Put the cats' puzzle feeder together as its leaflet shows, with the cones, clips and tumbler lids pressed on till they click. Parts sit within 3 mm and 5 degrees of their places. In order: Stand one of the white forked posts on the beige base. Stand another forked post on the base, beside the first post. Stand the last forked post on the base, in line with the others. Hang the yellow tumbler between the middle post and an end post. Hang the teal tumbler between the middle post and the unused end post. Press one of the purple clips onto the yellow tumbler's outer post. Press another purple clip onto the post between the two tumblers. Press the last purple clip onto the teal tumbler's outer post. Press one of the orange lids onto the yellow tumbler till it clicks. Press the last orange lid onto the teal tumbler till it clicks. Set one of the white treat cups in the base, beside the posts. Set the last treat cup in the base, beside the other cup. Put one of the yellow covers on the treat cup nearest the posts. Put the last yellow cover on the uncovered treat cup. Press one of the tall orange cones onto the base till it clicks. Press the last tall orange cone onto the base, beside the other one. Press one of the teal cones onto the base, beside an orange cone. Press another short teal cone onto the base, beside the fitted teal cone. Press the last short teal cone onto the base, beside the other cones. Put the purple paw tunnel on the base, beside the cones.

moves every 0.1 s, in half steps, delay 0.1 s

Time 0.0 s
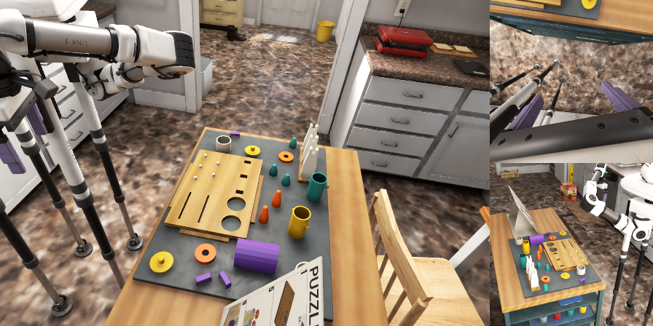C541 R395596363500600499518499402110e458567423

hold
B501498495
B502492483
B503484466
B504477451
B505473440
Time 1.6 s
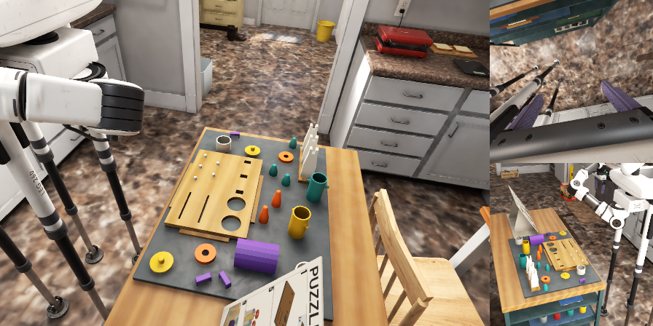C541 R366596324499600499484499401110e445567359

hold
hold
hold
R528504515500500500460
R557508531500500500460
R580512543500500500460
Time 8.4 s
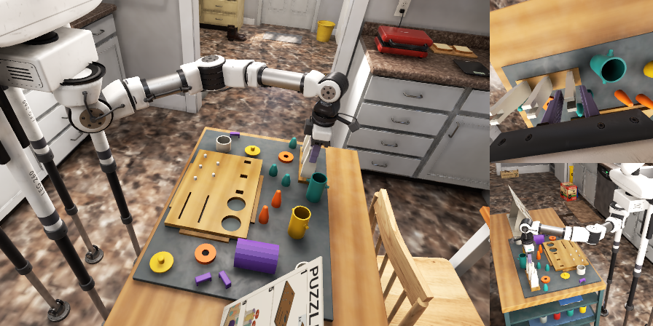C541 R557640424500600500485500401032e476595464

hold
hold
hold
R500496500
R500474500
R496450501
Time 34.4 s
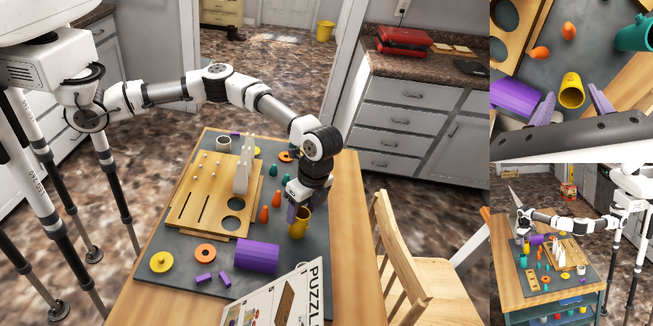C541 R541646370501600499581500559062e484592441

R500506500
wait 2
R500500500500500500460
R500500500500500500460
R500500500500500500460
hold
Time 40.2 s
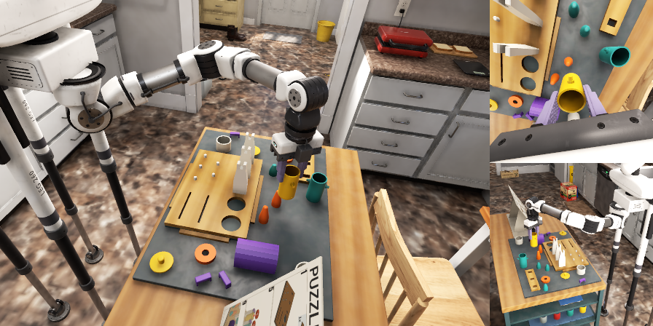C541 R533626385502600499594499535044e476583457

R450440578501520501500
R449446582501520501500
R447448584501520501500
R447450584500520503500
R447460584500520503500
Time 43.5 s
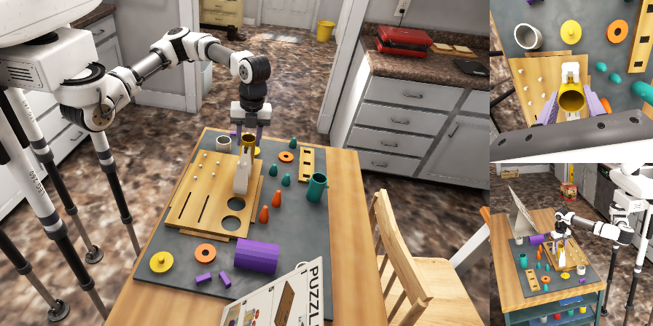C541 R507633427501600499600499501044e447587495

hold
hold
hold
R500500500500500500518
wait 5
R500484500
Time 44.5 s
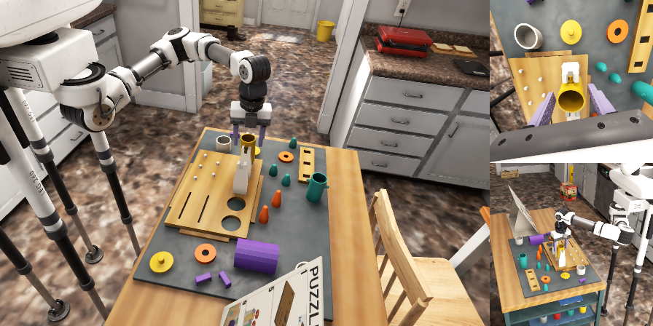C541 R507633427501600499600499501062e447587495

R500456500
R511436495500494500500
R530432488500484500500
R554450476500474500500
R574482468501464501500
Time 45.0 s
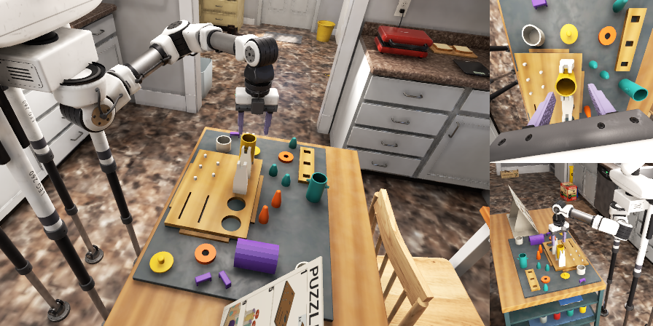C541 R511620425501600499600499509062e449581492

R586510462500458500500
R587524461500452500500
R587528461500450500500
R587530461501450499500
R587532461501450499500
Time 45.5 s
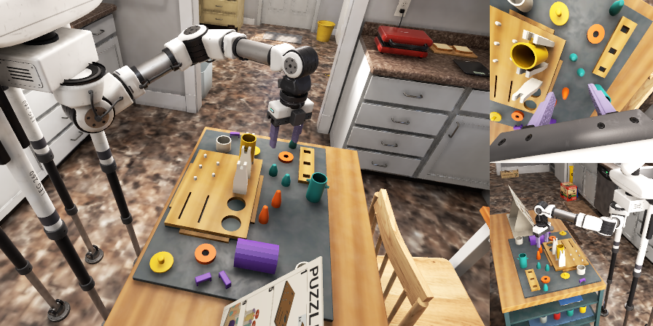C541 R531622416500600499590501545062e464579476

R586532462501452499500
R583534465500456497500
R574536468500462497500
R559542474500470497500
R541550482501476499500
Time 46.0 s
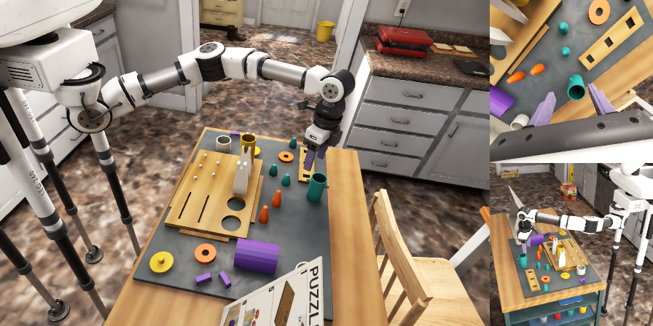C541 R554631405500600499562500579062e477584456

R524542491500484500500
R510522496
R503506500
hold
hold
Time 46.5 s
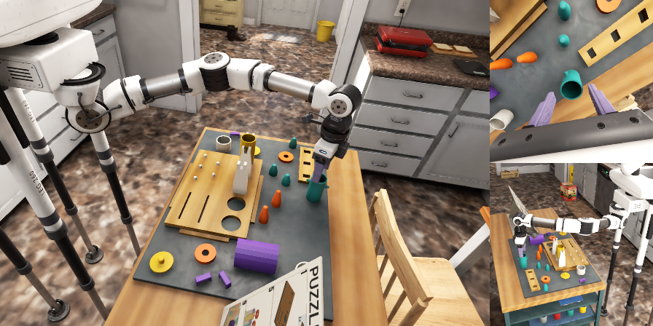C541 R559638403501600499554501584062e481588449

R501516501501500499500
R501530501
R500530500500500497500
R500524500
R500524500500500500500
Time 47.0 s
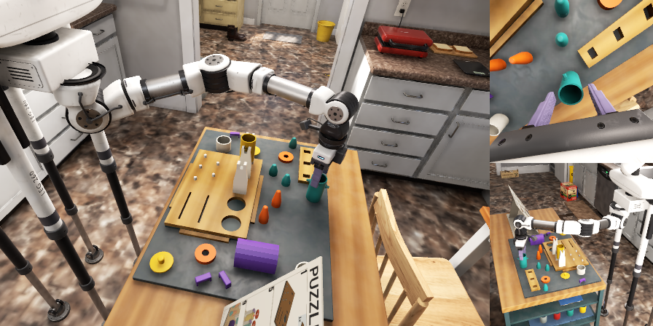C541 R559643404502600499554499584062e481590451

R500526500
R501518499
R500508500
hold
hold
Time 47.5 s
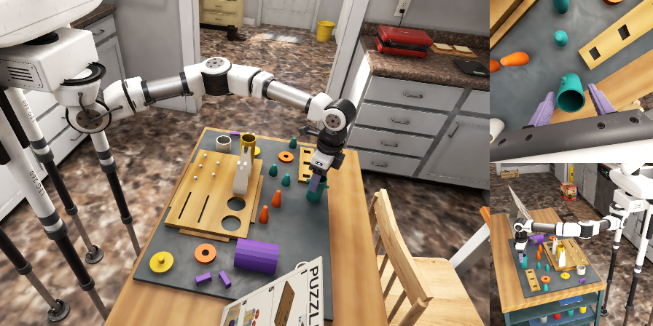C541 R559648404502600500554499584062e481592451

R500500500500500500460
R500500500500500500460
R500500500500500500460
hold
R500500500500500500460
R500500500500500500460
R500496500500500500490
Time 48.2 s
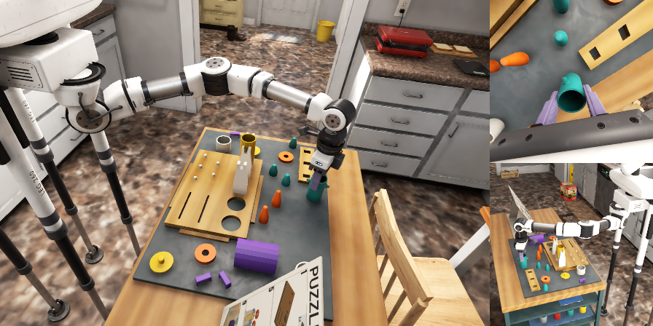C541 R559648404502600499554499584045e481592451

R497476500500502500490
R490454501500508500490
R467444504501520499500
R443444507500534500500
R428444508500546500500
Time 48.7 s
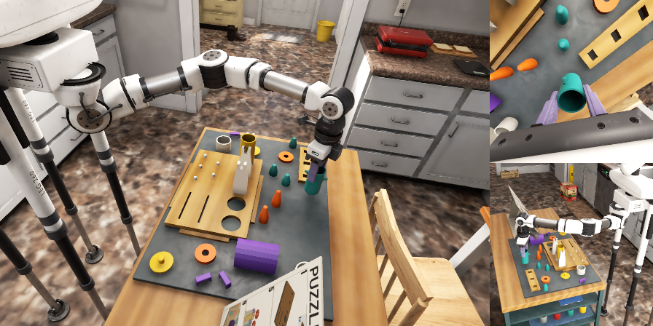C541 R556640404502600500560499580044e479588454

R419442508499554501500
R419444508500558503500
R422448508500558503500
R426448507501560501500
R426448507501560501500
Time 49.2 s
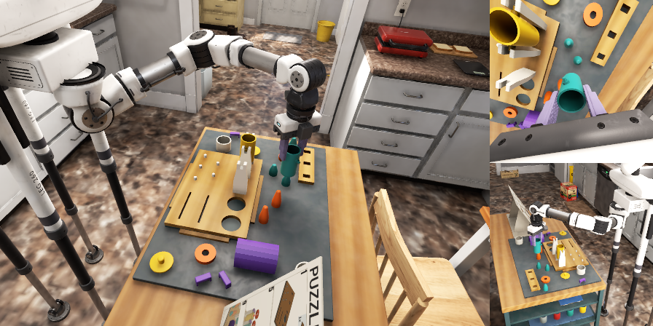C541 R534624406502600499593498538044e469580469

R423448507500558503500
R422448508499558501500
R425452508499552501500
R429460507500546503500
R436476506501538501500
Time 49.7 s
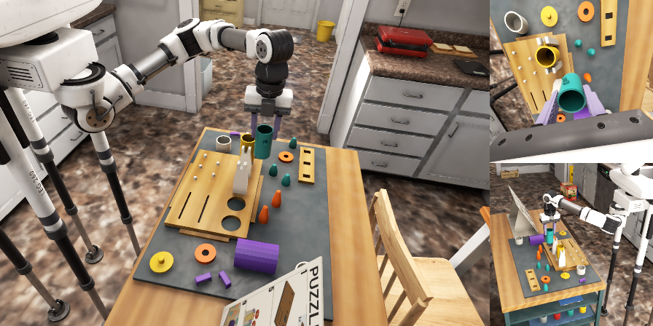C541 R514611408502600499599498488044e460575478

R446496505500528500500
R465528503499518501500
R484556501500510503500
R494568500
R500564500500502500500
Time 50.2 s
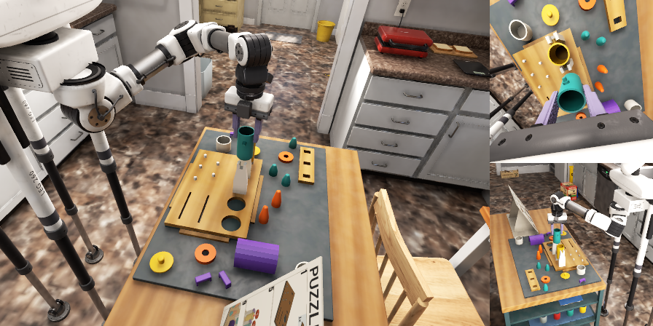C541 R504617409501600499595499469044e456579484

R500550500
R500540500
R500522500
hold
hold
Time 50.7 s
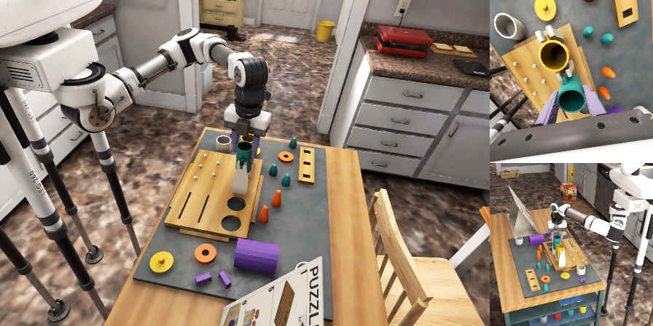C541 R504627409501600499595499468044e457585486

R500500500
R500504500499500501500
R499506501498500504500
R499508501
R500508500
R500510500
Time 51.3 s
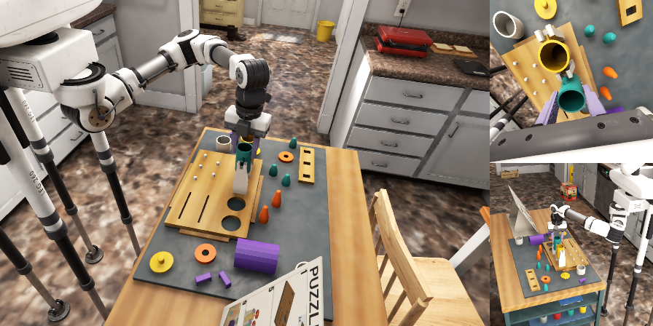C541 R504629409499600498595500468044e457586487

R500510500
R500510500
R500510500
R500510500
R500508500
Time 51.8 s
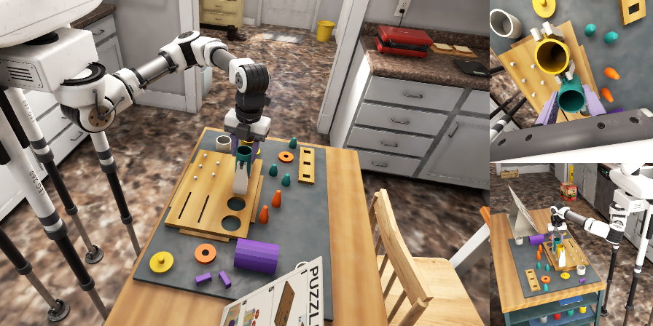C541 R504632409499600498595500468044e457587487

R500508500
R500508500
R500506500
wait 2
R500500500
hold
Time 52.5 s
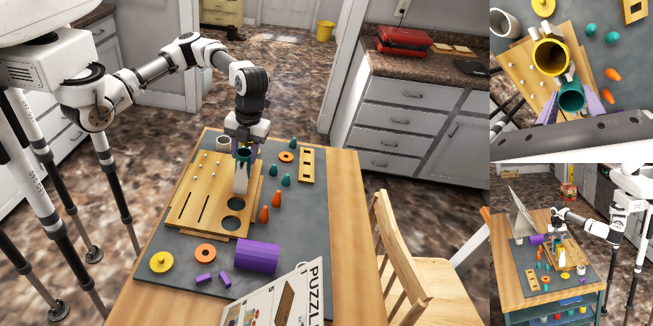C541 R504633409499600498595500468044e457588487

hold
hold
R500500500500500500517
hold
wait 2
R500488500500498500500
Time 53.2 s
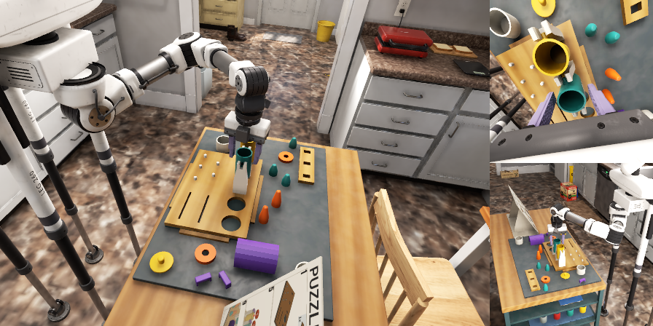C541 R504633409499600498595500468061e457588487

R500460503500496500500
R498434513500492500500
R495424535500486500500
R492436558501480499500
R490472582501476499500
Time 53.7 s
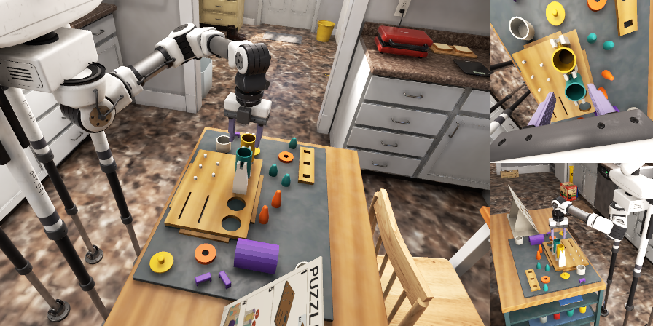C541 R503619414500600498597500476061e454582488

R488508595500476500500
R488532597501474501500
R487542593501472501500
R487546593500472500500
R487546593500472500500
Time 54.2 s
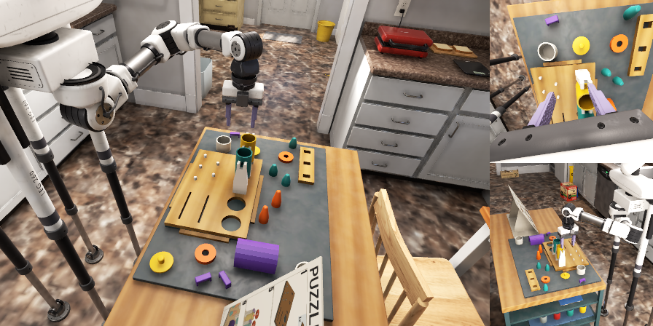C541 R500624439500600499600500500061e438584500

R487546593503472500500
R488548589503474500500
R490554587500474500500
R488560583500476500500
R490570573501478499500
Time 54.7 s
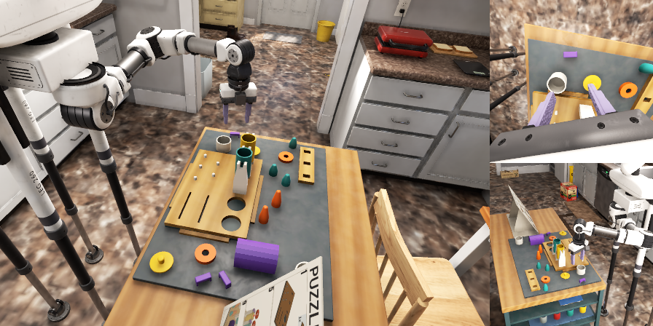C541 R497638464500600499597500525061e421593509

R492574555501482499500
R495572532500486500500
R498558516501492501500
R501530504501496499500
R500508500
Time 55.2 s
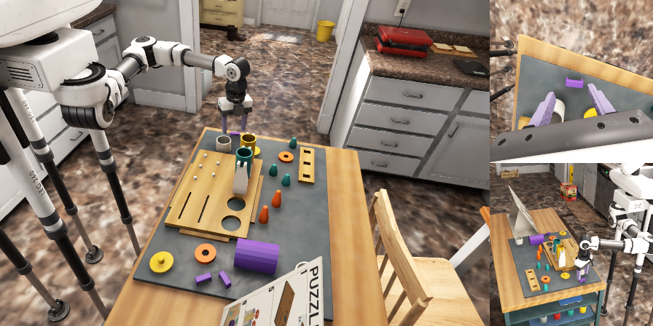C541 R495655474500600500593500537061e413602512

hold
hold
R501498504500514500489
R503498509500530500500
R504498510500536500500
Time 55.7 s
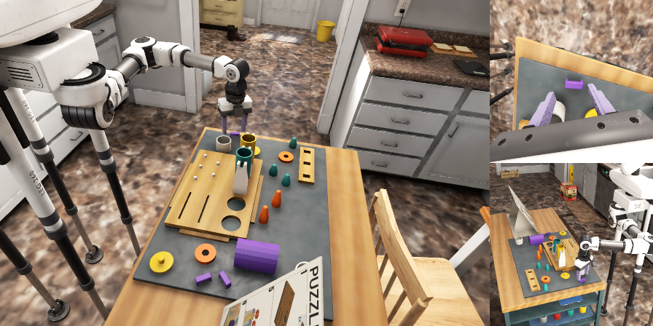C541 R495655475501600500595499531061e412603512

R504500510501534501500
R504500510501530501500
R504502507500524500500
R501502504500514500500
hold
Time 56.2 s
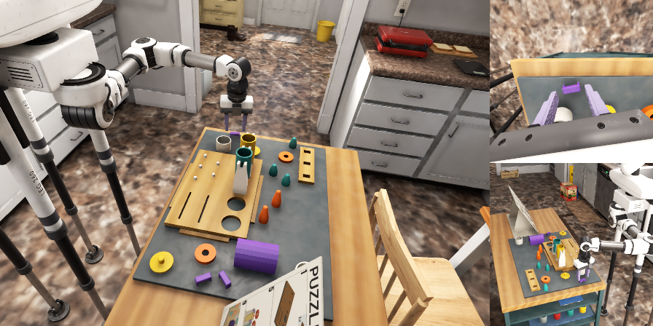C541 R497655477501600500600499504050e413603512

hold
hold
R500514500500502500500
R500530500500504500500
R500536500
R500530500
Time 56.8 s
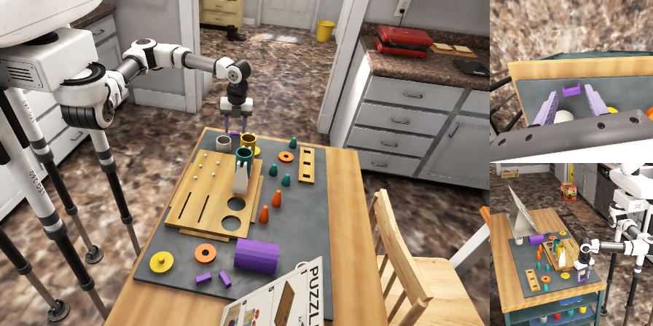C541 R496658477501600500600499502050e413605512

R500518500
hold
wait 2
R500500500500500500460
R500500500500500500460
R500500500500500500460
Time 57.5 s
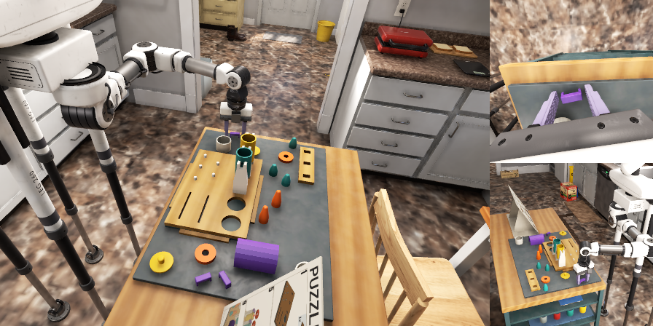C541 R496663477501600500600499502050e412607513

R500500500500500500460
R500500500500500500464
hold
R500486497500502500500
R502462493
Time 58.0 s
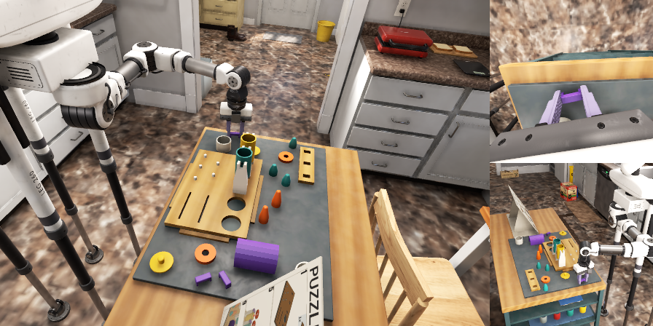C541 R496662477501600500600499502035e412607513

R508440479500504500500
R514426459500506500500
R517422442500508500500
R518424430500510500500
R523426423499510501500
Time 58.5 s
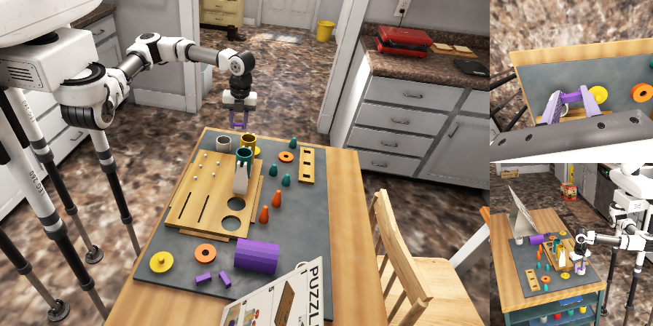C541 R499645467501600500600499496035e418598511

R524428418499510501500
R524432418500510500500
R524438418500510500500
R523450423500508500500
R521466430500508500500
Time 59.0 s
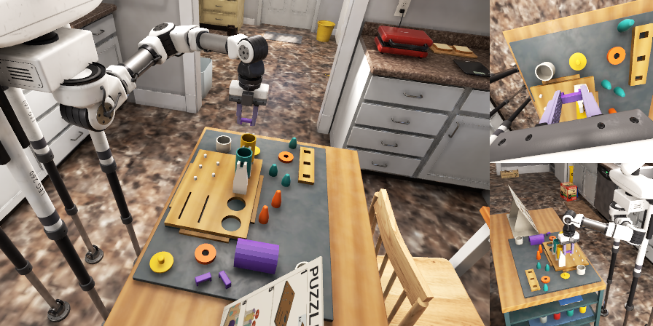C541 R505627445500600500599500487035e434587503

R515492447
R509518469
R505526487499502499500
R502516496
hold
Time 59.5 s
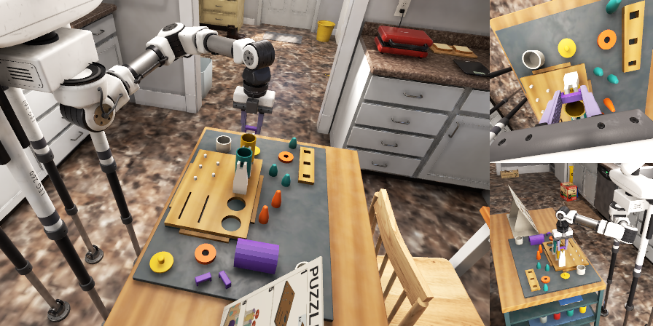C541 R508627435501600500599499483035e443585497

hold
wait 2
R499504501
R499508501
R500510500
R500510500
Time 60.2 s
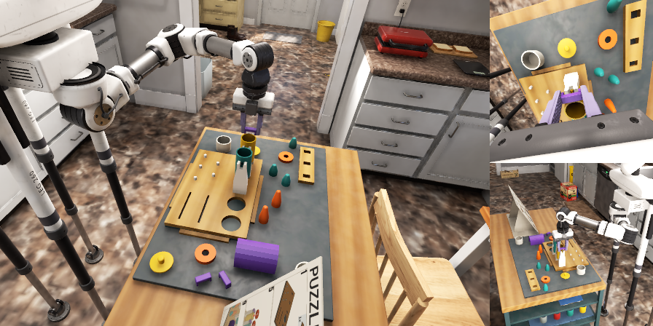C541 R508628436501600500599499483035e443586498

R500510500
R500510500
R500510500
R500510500
R500510500
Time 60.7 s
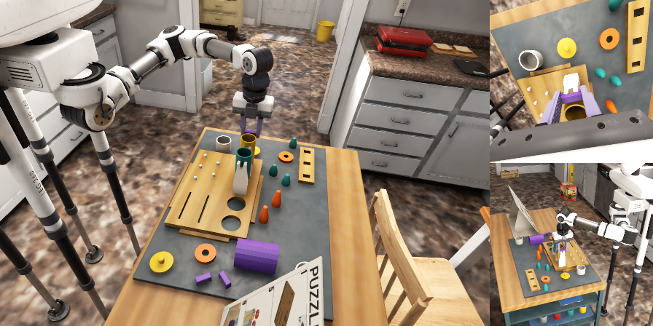C541 R508631436501600500599499483035e443587498

R500514500
R500518500
R500520500
hold
R500516500
R500510500
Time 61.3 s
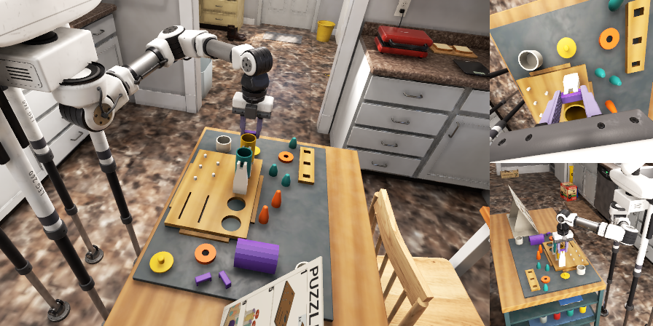C541 R508631436501600500599499483035e443587498

R500506500
R500502500
hold
hold
R500502500500500500516
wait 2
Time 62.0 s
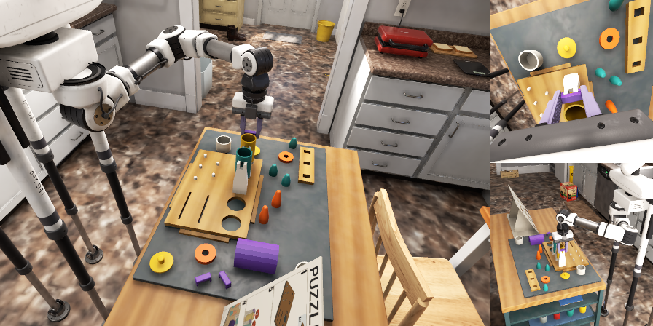C541 R508631436501600500599499483035e443587498

hold
R500492500
R499464496500498500500
R496438484500494500500
R490432457500492500500
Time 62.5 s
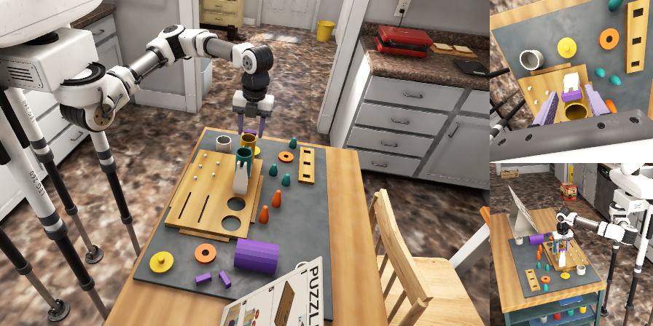C541 R508630435501600500599499484051e443586497

R484446432500490500500
R479476412500488500500
R477502403500486500500
R477518400500484500500
R477524403500484500500
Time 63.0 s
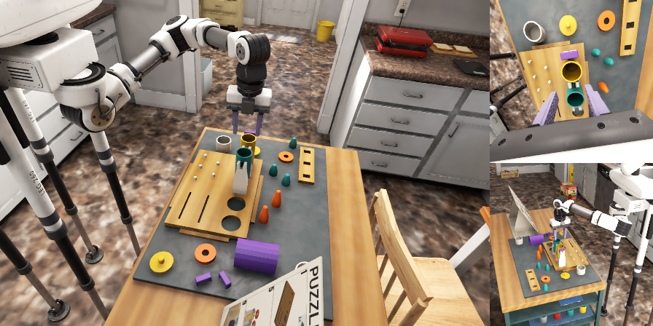C541 R504618417501600500600499494051e450577489

R477526403499484501500
R475528402499484501500
R477528400499484499500e556516443
R475528402499484499500e561528436
R475528402499484501500e552516433
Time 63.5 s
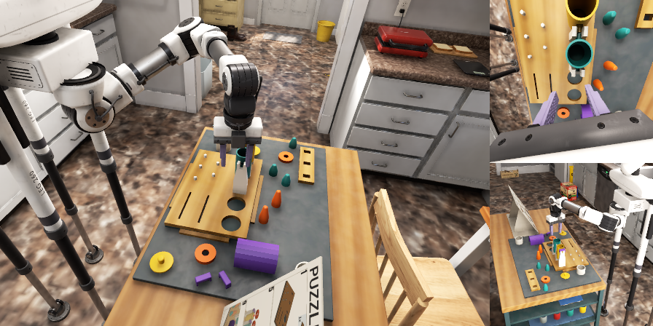C541 R498624393501600500600499508051e463575474

R477526403499484501500e543500426
R477526403499484499500e538496422
R477526403499484499500e543518420
R477528400499484499500e544532413
R477532403499484501500e536526410
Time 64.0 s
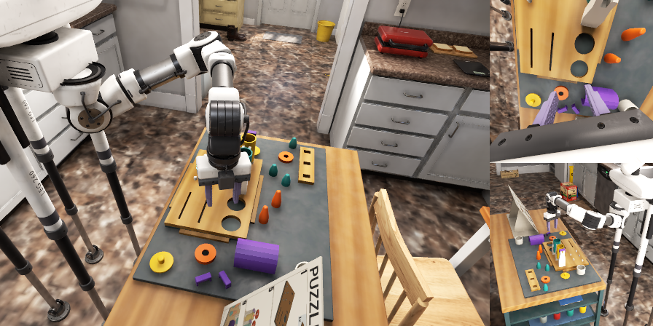C541 R490632364501600499597499524051e476578454

R477534403500486500500e526514411
R478540408499486499500
R479552418499488499500
R483562433497490500500
R490568457499492501500
